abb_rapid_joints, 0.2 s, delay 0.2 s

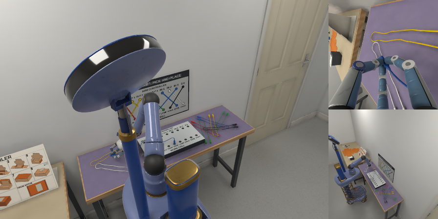R joints 36 48 26 120 74 29 26, 514 76 73, 31 66 -68, -30 -62 -73, 7, tips 0 -8 145, 13 5 145, -12 5 146. Torso joints 592. Base. Camera -584 340 1157, 69 -45 -57, -58 -81 -6
MoveAbsJ [35.7,48.4,25.8,119.7,74.1,28.7,26.3], vmax, fine, tool0;
g_MoveTo 6.9;
Set_thumb [0.0,-8.3,144.7];
Set_index [12.6,5.1,145.4];
Set_middle [-11.5,4.6,145.5];
Set_torso [592.5];
Set_base [0.0,0.0,0.0];

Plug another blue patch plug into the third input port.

MoveAbsJ [35.4,39.4,24.5,121.3,68.8,33.3,33.6], vmax, fine, tool0;
g_MoveTo 0.0;
Set_thumb [0.0,-7.2,143.9];
Set_index [5.6,3.4,142.6];
Set_middle [-3.7,3.5,142.5];
